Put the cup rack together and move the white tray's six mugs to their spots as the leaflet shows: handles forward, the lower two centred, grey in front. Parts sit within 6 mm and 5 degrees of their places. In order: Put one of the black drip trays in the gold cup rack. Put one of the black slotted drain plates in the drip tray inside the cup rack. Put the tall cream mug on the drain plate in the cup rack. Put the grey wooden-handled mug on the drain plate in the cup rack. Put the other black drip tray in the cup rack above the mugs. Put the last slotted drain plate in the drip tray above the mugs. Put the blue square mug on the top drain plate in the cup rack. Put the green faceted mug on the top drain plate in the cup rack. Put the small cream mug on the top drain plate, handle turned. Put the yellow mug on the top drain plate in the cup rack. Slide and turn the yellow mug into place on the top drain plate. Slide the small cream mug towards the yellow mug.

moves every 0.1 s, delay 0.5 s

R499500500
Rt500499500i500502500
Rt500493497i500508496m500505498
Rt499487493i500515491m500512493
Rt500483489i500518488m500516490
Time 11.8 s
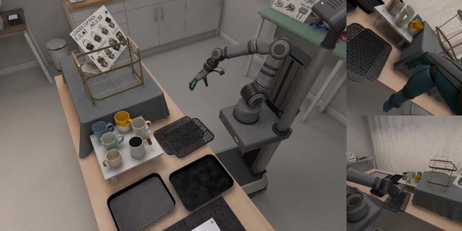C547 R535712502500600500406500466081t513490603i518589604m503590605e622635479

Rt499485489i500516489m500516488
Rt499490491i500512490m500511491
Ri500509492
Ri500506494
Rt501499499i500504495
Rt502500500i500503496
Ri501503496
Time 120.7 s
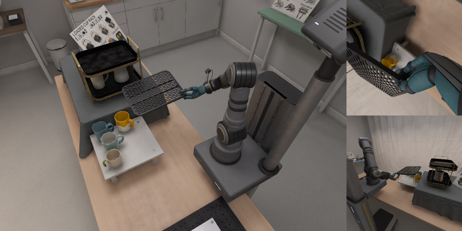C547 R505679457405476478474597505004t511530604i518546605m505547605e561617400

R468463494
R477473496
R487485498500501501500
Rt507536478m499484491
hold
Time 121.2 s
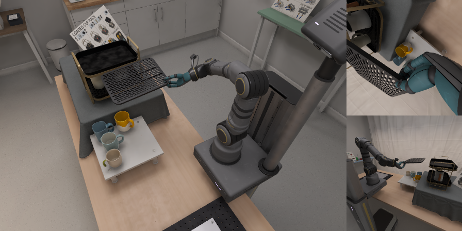C547 R486657454406476477474596506004t511530604i518546605m505547605e565617391

hold
R495501505496500499500
R491501511493499498500
R488502517490499497500
R487501520489499497500
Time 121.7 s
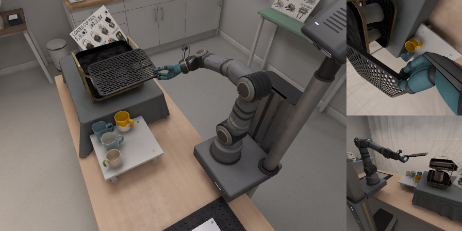C547 R478648453406475478473596508004t512530604i518546605m505547605e565617390

R484502525489499497500
R480501530491499498500
R476502536494499498500
R475502539496500499500
R475502539497501499500
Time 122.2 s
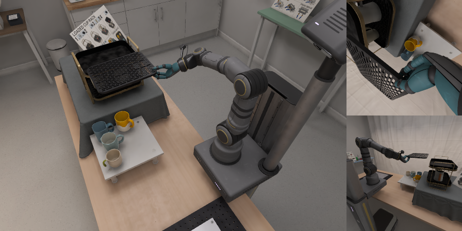C547 R475648457405476480475597499004t513530604i518547605m504547605e561616397

R476503538497501499500e479515538
R477504536497501499500
R479506534496501499500
R480507531496501498500
R481508528496500498500
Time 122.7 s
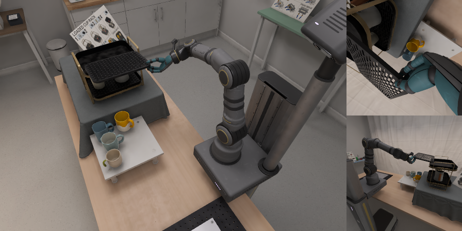C547 R466649472404478481480597487004t513530604i518547605m504546605e548620414

R483510525496500498500
R486511521496501499500
R490512515497501499500
R494511509
R497508504
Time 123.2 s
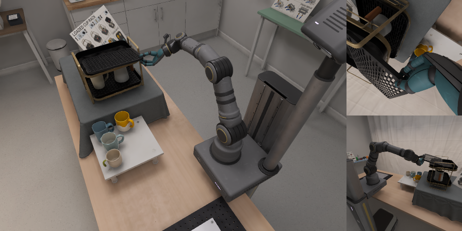C547 R456652488404480482483597482004t513530604i518547605m504546605e540629430

hold
Rt507537478i498481490
R500501500
hold
Rt505529486i498486493m500488494
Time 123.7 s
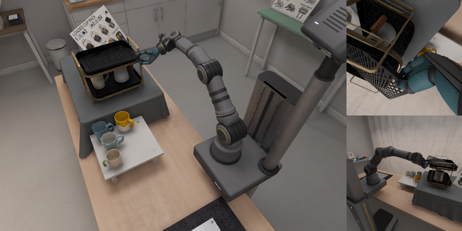C547 R451657496403482483486596477004t513530604i518546605m504547605e535637437

Rt501511497i499495498m500496498
Rt500499500i500501500m500501500
Rt500499500i501502500
Rt500499499i500502500m500503500
Rt500499499i500503500m500503500
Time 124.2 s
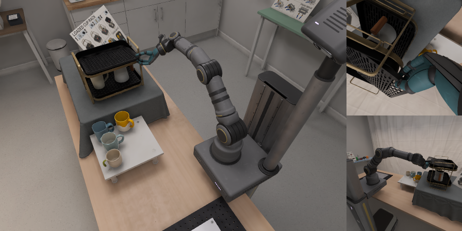C547 R451658496403482483486596477004t513530604i519546605m504546605e535637437

Rt500496499i500507500m500506500
R499500500500500499500t501494500i500511501m500507501
Rt501495500i500511501
Rt501498500i499504501m500503500
Rt500501500
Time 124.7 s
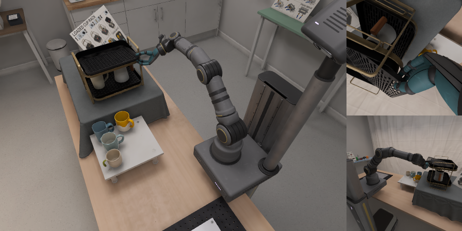C547 R451658496403482483486596477009t512526605i518547604m504548605e535637437

hold
hold
hold
hold
R510501501
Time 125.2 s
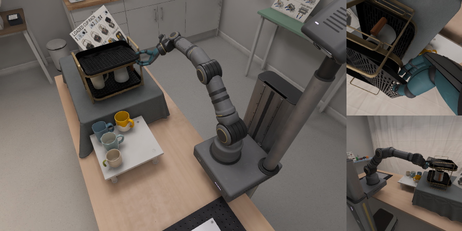C547 R451658497403482484486596477022t513522604i517556605m503556605e535637437

R521503502501499501500t500497500i501504500m500503500
R529504500505496502500t500492500i501509500m500509500
R528504496511492504500t500486500i500513500m500514500
R520502490518486505500t500483500i500516500m500517500
R512500484523482507500
R507498480526479507500
R506497478527479508500
R505496476527479508500
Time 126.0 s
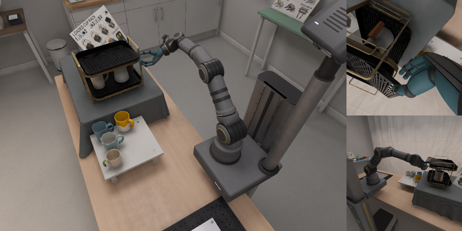C547 R457659497403482482486597479027t513520604i518560606m503558605e538635437

R505496475527479508500
R504495473527478507500
R504495472527478507500
R503494471527478507500
R503494470527478507500
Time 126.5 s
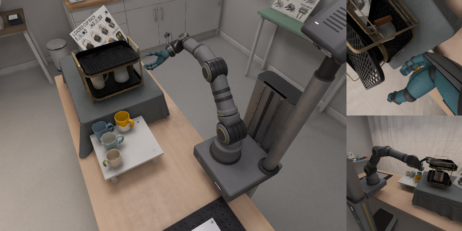C547 R464659489414484451477597508059t513504605i518575606m503575605e541633435

R503494469527478507500
R503494468527477507500
R503493468526477507500
R503493468526477507500
R503493468526478507500
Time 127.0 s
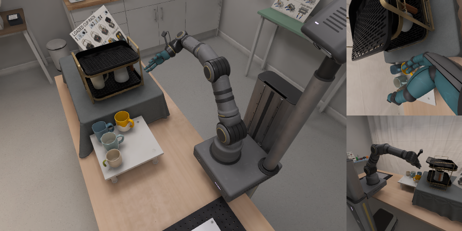C547 R468657475440505420456581538060t513503604i518575606m503575605e542628429

R503493468527478507500
R503493467526477507500
R503494467526477506500
R504494467526477506500
R504494467526478507500
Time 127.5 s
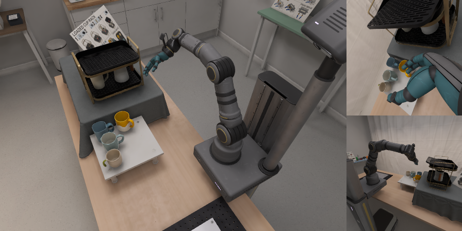C547 R470656461468536412432556548060t513503604i518575606m503575605e544623420

R504493467526477507500
R504494467526477507500
R505494468526477507500
R505495468526477507500
R505494468525477507500
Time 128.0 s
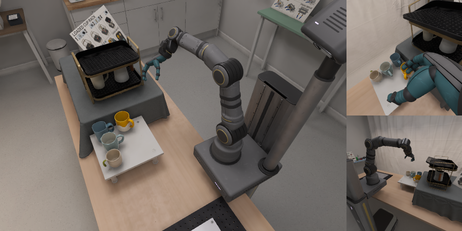C547 R473654447491568428412529538060t513503604i518575606m503575605e550618409

R505495468525477507500
R506495468525477507500
R506496468526477507500
R506496469526478507500e523505473
R506496469525478508500
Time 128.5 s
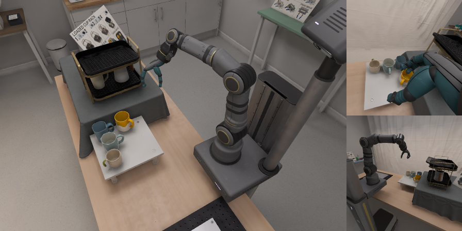C547 R476652433503592461401507511060t513503604i518575606m503575605e558616396

R507496469525477508500
R507497469525477507500
R507497470524478507500
R506498473522480507500
R504498479517484505500
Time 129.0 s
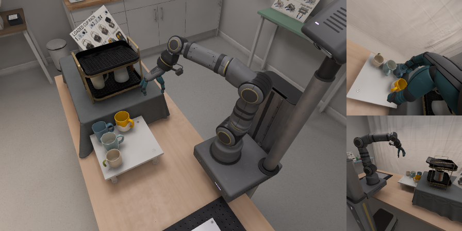C547 R478651421499600497402499479060t513503604i518575606m503575605e567617387

R503499485511489503500
R501499493506495501500
R499500497
hold
hold
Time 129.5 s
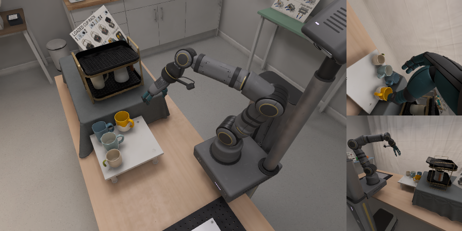C547 R482649408480592535417503444060t513503604i518575606m503575605e581622377

hold
hold
B501494500
B503484500
B505472501
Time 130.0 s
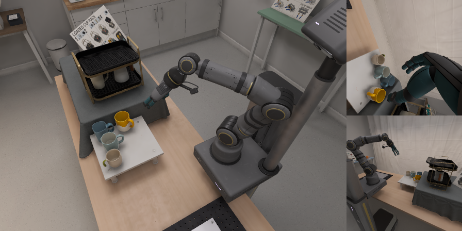C547 R482648405476588540421506439060t513503604i518575606m503575605e583623377

B507461501
R498500502 B509452501
B510444501
B511439502
B512436502
B512435502
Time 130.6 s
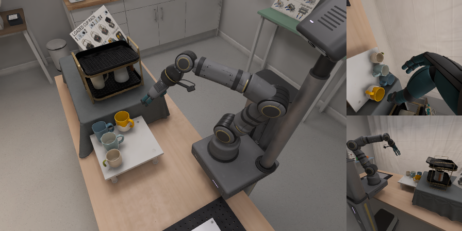C547 R478648409476588540421506439060t513503604i518575606m503575605e578623382

B511436501
R499500500 B511440501
B510445502
B509453502
B507463501
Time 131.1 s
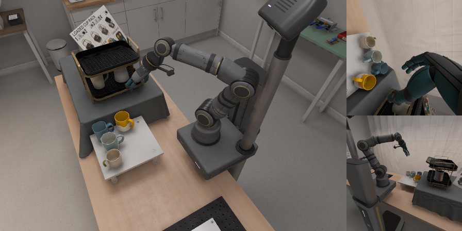C547 R456648436476588540421506439060t513503604i518575606m503575605e555623411

B505474500
B502485500
hold
hold
hold
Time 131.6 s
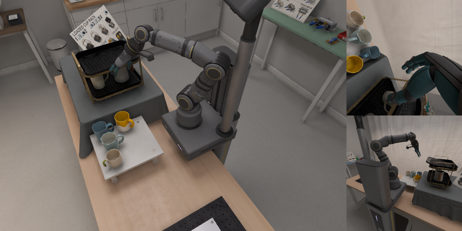C547 R437649459476588540422506438060t513503604i518575606m503575605e537623432

hold
hold
R496506507
R492513514
R489516520
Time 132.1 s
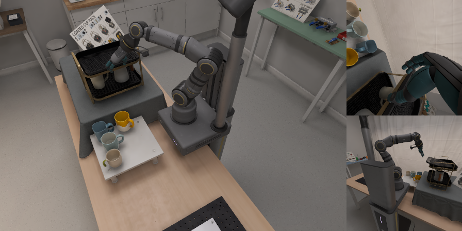C547 R434648462476588540422506438060t513503604i518575606m503575605e535623435

R488516522
R487512522
R487509521
R487506520
R488504518
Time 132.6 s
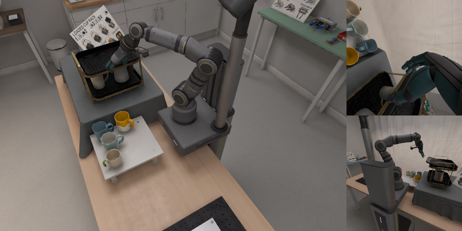C547 R432651465476588540422506438060t513503604i518575606m503575605e533622437

R490503515
R491502513
R492502511
R493502510
R495501506
